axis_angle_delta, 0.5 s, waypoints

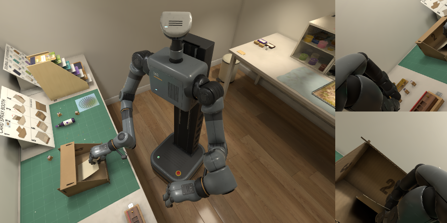R 603 -130 866, 51 -28 -82, 72 -38 58, 0, tips 24 33 125, 24 45 115, 6 40 65, -13 38 59. L 503 346 1063, 26 -22 -94, -70 62 -34, 0, tips 16 -41 123, 24 -52 125, 6 -50 124, -13 -51 121. Base. Camera 654 483 1786, -49 -44 -75, -65 76 -2

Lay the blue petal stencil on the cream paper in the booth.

right position: -0.1 0.0 -1.9; rotation: 0.48 0.88 0.00 14.8; gripper: 1.7; thumb: -0.7 -0.9 -0.2; index: 0.2 2.4 1.0; middle: 0.0 0.4 1.0; ring: 0.0 0.3 0.7
left position: 0.0 0.0 0.0; thumb: 0.0 -0.3 -0.1; index: 0.0 0.3 -0.1; middle: 0.0 0.1 0.0; ring: -0.1 -0.1 0.0
base: 0.0 0.0 0.0
